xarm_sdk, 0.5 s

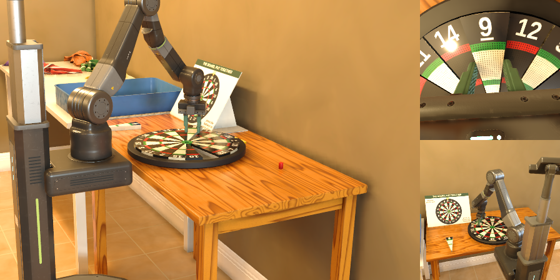R 537 149 53, 5 7 -100, 81 -59 0, 40. Base. Camera -535 -2010 700, 45 85 -28, 88 -47 2
arm.set_servo_cartesian([537.0, 149.2, 52.6, -179.8, -4.8, 53.7])
arm.set_gripper_position(310)
base.move(0.0, 0.0, 0.0)

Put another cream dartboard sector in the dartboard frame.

arm.set_servo_cartesian([537.0, 149.7, 49.3, -180.2, -4.9, 53.7])
arm.set_gripper_position(418)
base.move(-0.2, 0.0, 0.0)
